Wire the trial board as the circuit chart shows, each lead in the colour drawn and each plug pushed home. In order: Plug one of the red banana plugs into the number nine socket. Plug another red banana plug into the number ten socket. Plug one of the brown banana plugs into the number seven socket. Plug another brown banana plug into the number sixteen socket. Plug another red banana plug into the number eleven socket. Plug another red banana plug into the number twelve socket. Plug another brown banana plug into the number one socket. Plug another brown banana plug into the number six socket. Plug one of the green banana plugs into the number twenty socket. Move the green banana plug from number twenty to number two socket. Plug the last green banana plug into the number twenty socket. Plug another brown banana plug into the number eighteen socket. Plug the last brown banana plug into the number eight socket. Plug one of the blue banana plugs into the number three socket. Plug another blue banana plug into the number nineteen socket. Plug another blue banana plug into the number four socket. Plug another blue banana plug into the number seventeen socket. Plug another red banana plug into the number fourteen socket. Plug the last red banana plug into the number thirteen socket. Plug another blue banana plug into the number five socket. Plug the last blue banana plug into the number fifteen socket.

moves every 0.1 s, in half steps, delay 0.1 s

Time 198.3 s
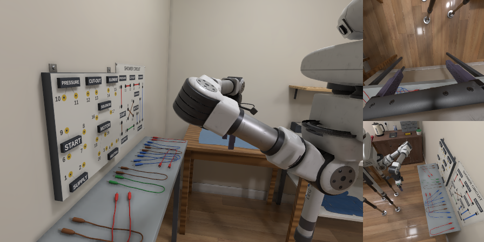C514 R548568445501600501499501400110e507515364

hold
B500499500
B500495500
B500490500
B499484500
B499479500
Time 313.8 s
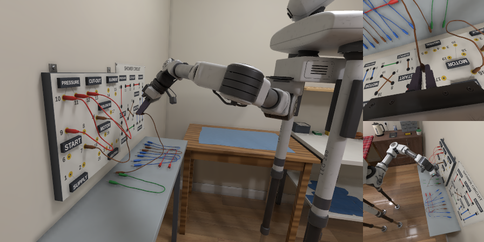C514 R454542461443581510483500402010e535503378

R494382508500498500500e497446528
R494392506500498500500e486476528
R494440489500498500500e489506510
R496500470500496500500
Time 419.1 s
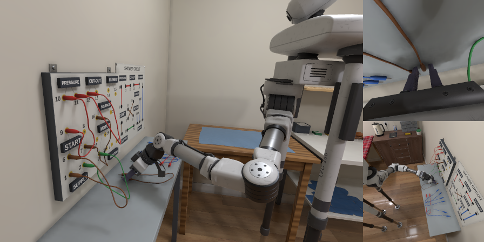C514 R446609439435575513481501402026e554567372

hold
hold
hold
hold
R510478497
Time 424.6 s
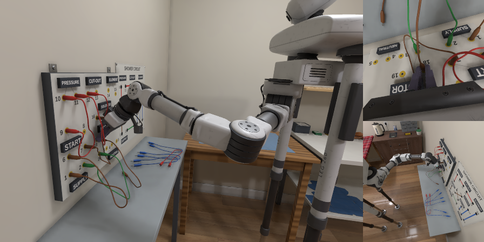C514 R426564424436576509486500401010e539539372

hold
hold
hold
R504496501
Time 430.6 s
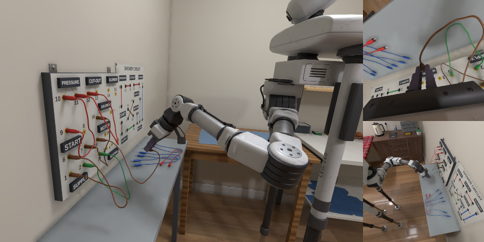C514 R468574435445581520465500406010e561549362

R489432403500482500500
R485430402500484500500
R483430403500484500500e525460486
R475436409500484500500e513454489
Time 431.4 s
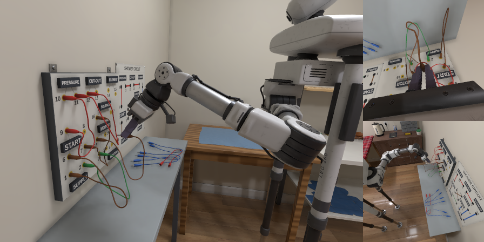C514 R452551402443582509485501401010e564534358

R410502515e431484533
R439502512
R465502507
R484500503
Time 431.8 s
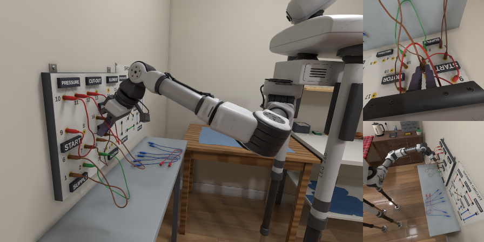C514 R435552404443582509486501401010e549532365

R494500502
hold
hold
hold
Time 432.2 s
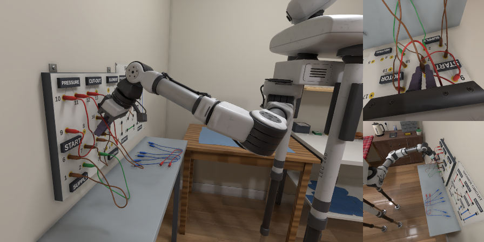C514 R434552404442581509486501401010e547531366

hold
R490498501499500498500
R480496504499500496500
R477496506
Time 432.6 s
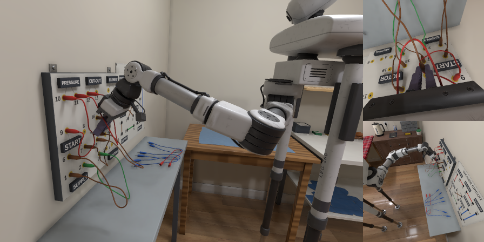C514 R432552405443582508486500401010e546531366

R476500504
R482504502
R486506502
R490504501
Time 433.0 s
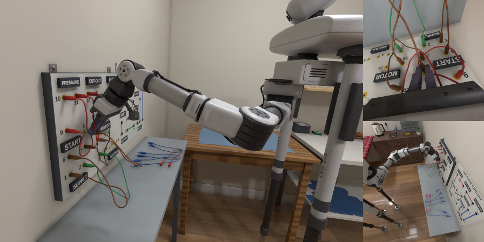C514 R428552405444582508486500401010e542530369

R492498501
hold
hold
hold
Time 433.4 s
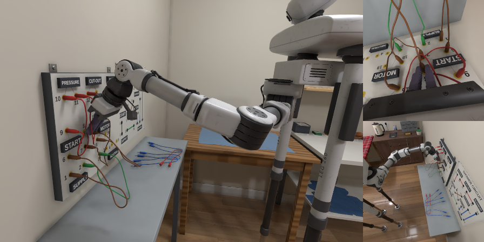C514 R426552406444582508486500401010e540530370

R492502501
R484502503
R480502502499500504500e490498508
R478504503501500508500e495502504
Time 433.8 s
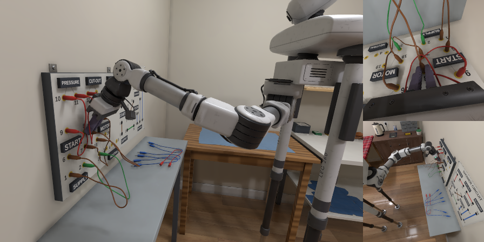C514 R425552406444582508486500401010e539530371

R478502503e493498504
R476502504501498502500e483496512
hold
R478502503501500508500
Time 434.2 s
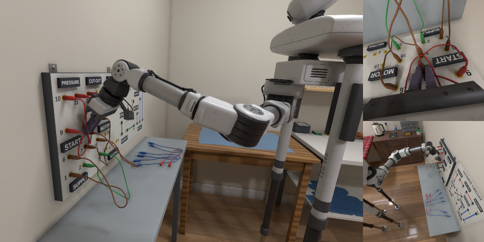C514 R424552406445583508486500401010e538529371

hold
hold
R484502503499500504500
R490500503499500503500
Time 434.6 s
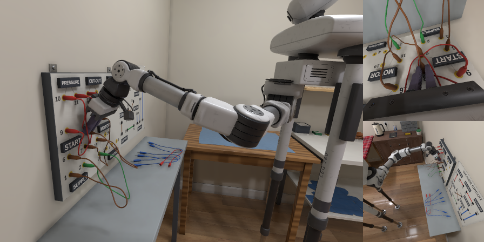C514 R424552406444582508486500401010e538529371

R498500501500500500500
R504500501
R506500500500500500500
hold
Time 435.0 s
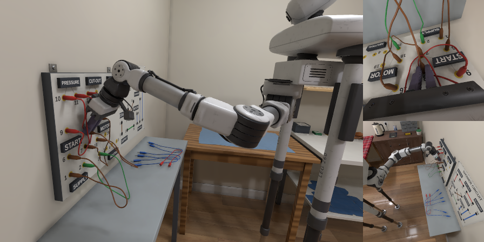C514 R424552406443582508486500401010e539529371

hold
R516500499
R528502497
R534506493
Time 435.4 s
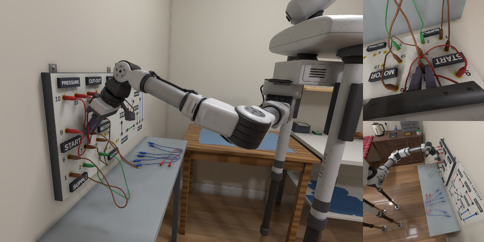C514 R425552406443582508486500401010e540530370

R534512487
R532528475e533516479
R537542465499500498500e542524476
R556536465e559524468
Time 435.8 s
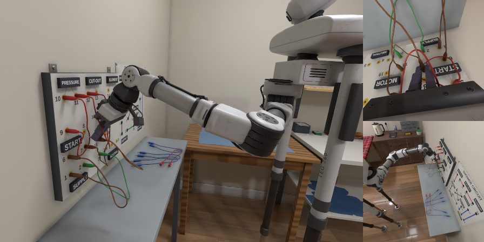C514 R433556402444582508486500401010e546532366

R576522475e567524467
R585508483e575518467
R584496492e567510474
R564478510e539496485
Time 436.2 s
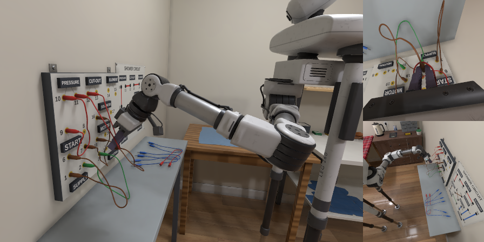C514 R449559397443582507486499401010e560537360

R539460529e509476495
R509454539e477462506
R478452541
R443468531
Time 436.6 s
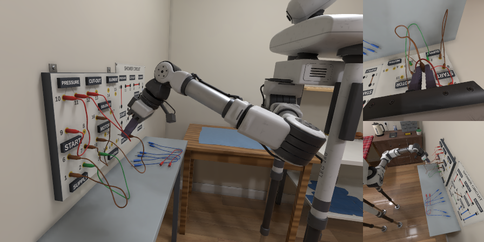C514 R454550403444583507486500401010e563533358

R420488520
R419502510e438486531
R428504507e450486527
R446504501
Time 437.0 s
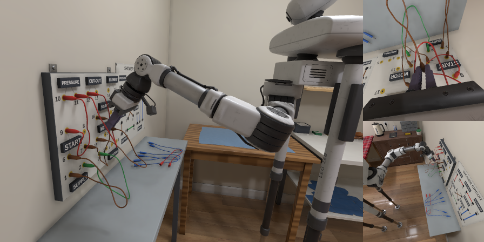C514 R439548407445583508486500401010e550528364

R459510497
R468514494
R477516493
R486516490
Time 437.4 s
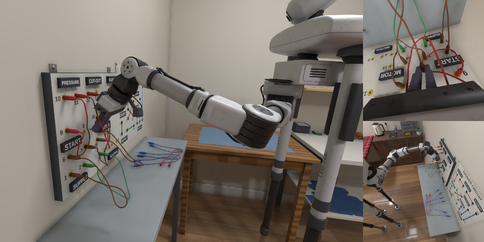C514 R430550406445583508486500401010e543528368

R492518488
R496518487
R496516489
hold
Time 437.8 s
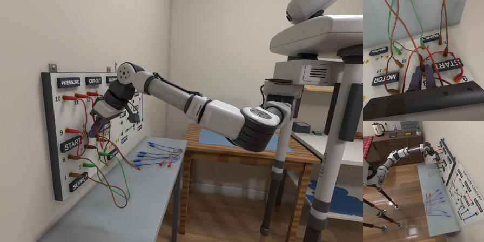C514 R428554404444583508486500401010e542530368

R503498501
R505488509
R504484511
R502490508
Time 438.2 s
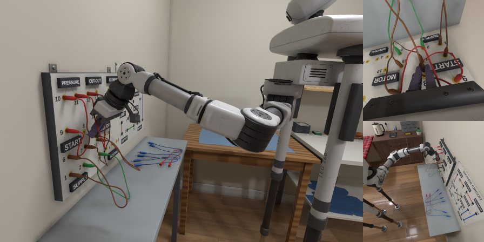C514 R429553404444583507486500401010e543531368

R501496502
R500498500
hold
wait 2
R496500501
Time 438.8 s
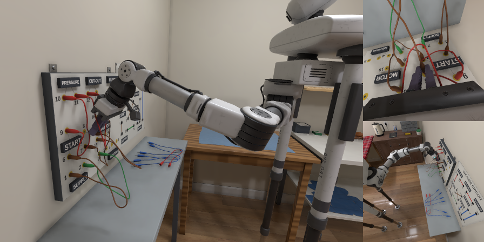C514 R429552405444583508486500401010e542530369

R492500501
R490500501
R492500501
R492500501
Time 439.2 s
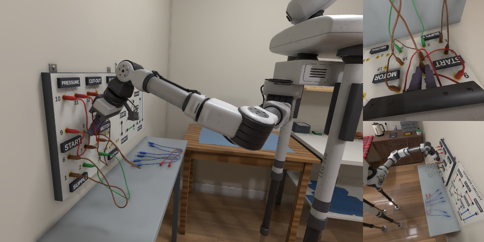C514 R427552405444583508486500401010e541530369

hold
R496500501
hold
hold
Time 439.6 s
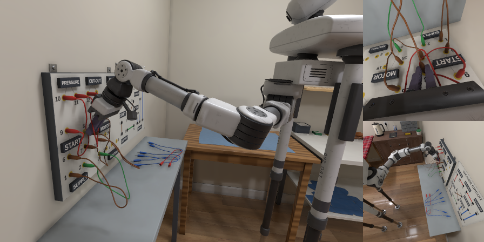C514 R427552405444583508486500401010e540530370

hold
R492500501
R485500501e490494508
R482500502501500502500e490494508
R482500502501500504500e490498503
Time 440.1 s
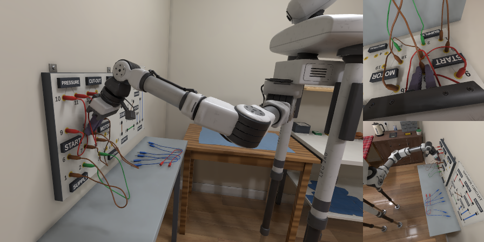C514 R425552406445583508486500401010e539529371

R480500502501500502500e487496506
R478500503500500500500
R480500502
R482500502501498508500
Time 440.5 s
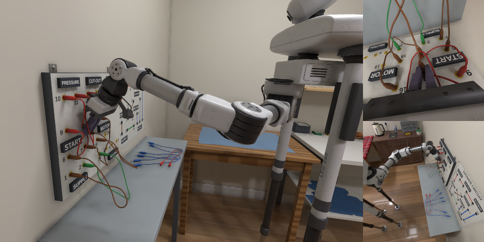C514 R424552406447584508486500401010e537528372

hold
hold
R488502502
R494502500499500504500
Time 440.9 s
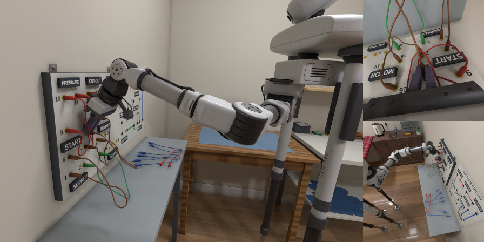C514 R424552406446584508486501401010e537528372

R500502500
R504502499
hold
R504500501
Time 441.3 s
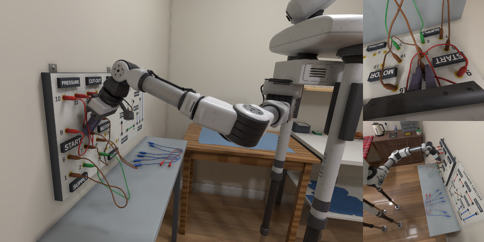C514 R424552406444582508486500401010e539529371

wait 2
R512502498
R520502498
R528500497
R533498498
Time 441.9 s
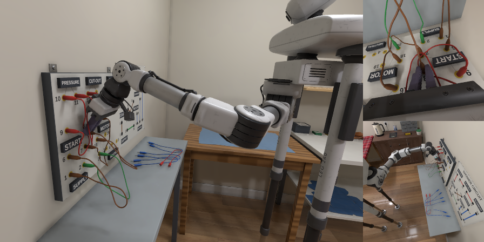C514 R424552406442581508486500401010e540529370

R528492503
R511484509
R500484513
R499486511
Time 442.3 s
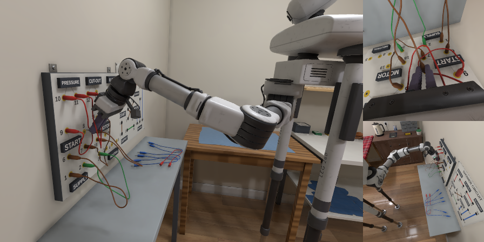C514 R429550406444583508486500401010e542529369

R502498499
R501512491
R499520485
R498518488e505506496
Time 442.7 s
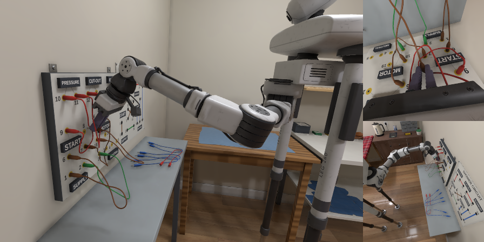C514 R429550407444583508486500401010e541529369

R499510492e505498496
hold
hold
hold
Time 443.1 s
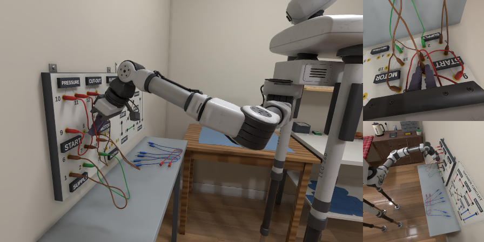C514 R429552405444583508486500401010e542529368

hold
hold
hold
hold
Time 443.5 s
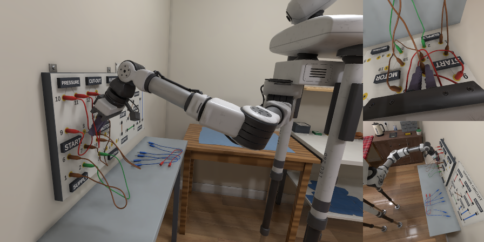C514 R429552405444583508486500401010e542529368

hold
R496500501
R492500501
R490500501
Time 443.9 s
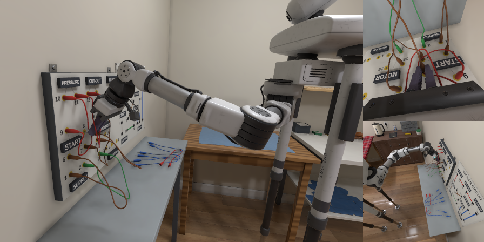C514 R428552405444583508486500401010e542529369

R492500501
R494500500
R494500500
hold
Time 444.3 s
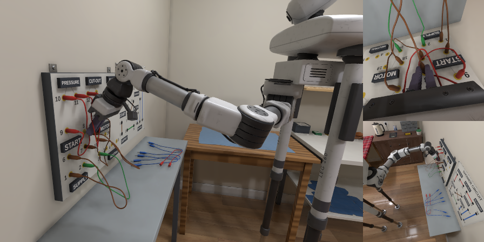C514 R427552406444583508486500401010e541529370

hold
hold
R492500501
R484500501
R482500502501500502500
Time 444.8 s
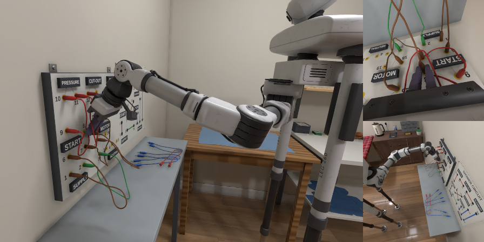C514 R426552406445583508486500401010e540529370

R482500502499500504500
R477500501499498503500
R475500502500498500500
R477500501501500504500
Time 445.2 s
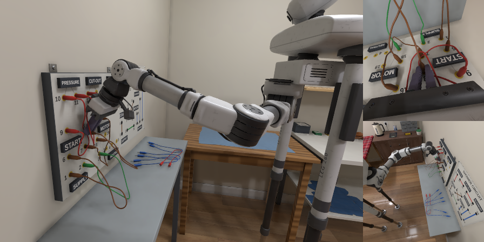C514 R424552406446584508486500401010e538528372

R480502502501498510500
hold
hold
R485500501500500506500
